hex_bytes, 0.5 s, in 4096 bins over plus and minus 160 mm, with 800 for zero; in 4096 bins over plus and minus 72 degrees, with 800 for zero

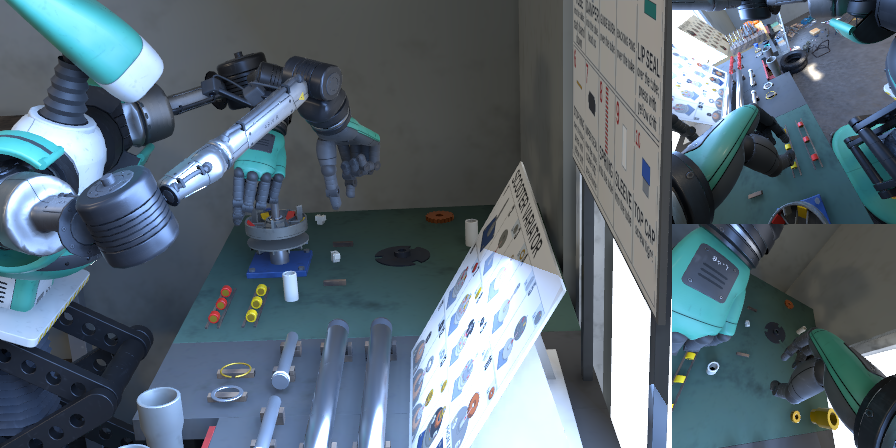R -21 452 1476, 0 100 0, 41 0 91, 23, tips 15 20 124, 15 73 126, 7 44 74, -10 40 66, -21 39 59. L -184 491 1526, -27 96 2, 3 -1 100, 5, tips 15 -31 123, 16 -58 123, 6 -43 73, -10 -41 65, -21 -39 59. Base. Camera 626, -2 32 95, 100 7 0

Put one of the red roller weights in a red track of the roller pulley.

7F77FF803800800800C2D8008008008008008008008008008008008008008008007FD5E2AEA7F685F811DE280283C81E7F47A181E7FC8008168017FF80C800800800800800800
